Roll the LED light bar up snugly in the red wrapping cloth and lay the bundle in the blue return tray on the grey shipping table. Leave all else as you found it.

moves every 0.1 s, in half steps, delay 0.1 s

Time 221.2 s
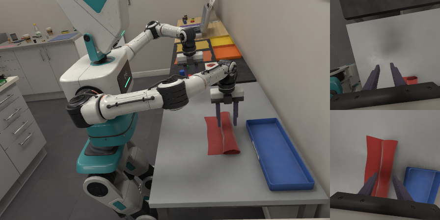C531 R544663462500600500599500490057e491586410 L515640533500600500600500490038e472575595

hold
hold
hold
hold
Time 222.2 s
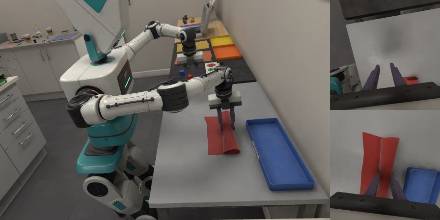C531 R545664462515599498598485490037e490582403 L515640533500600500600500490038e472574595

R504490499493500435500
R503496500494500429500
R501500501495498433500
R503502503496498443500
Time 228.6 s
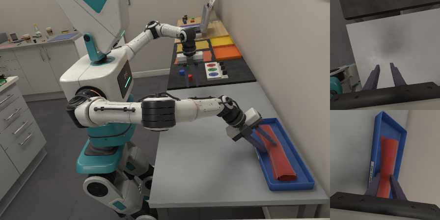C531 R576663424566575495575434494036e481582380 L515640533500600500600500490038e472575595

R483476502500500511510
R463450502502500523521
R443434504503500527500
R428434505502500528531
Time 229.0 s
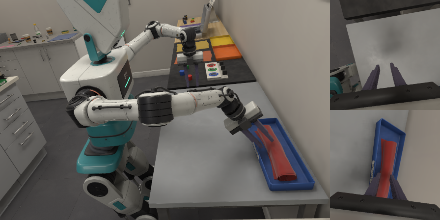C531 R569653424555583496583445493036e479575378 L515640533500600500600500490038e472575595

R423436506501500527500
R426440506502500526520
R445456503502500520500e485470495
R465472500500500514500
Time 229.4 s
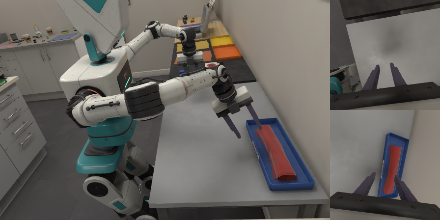C531 R554641425540591498591460493070e474567375 L515640533500600500600500490038e472575595

R482488501
R496496501
hold
hold
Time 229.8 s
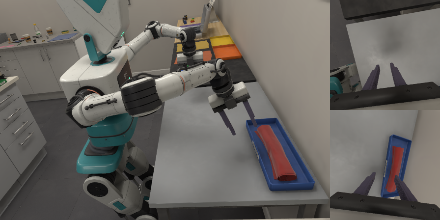C531 R552639426537593497592462493070e473566375 L515640533500600500600500490038e472575595

hold
hold
hold
hold
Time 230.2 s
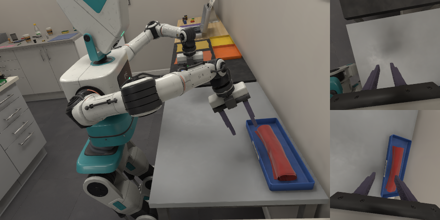C531 R552639426537593497592463493070e474566375 L515640533500600500600500490038e472575595

hold
hold
hold
hold
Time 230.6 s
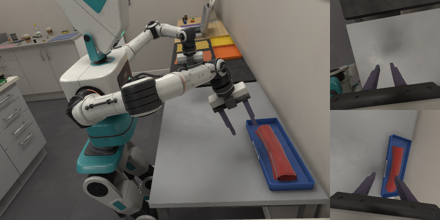C531 R552639426537593497592463493070e474566375 L515640533500600500600500490038e472575595

done
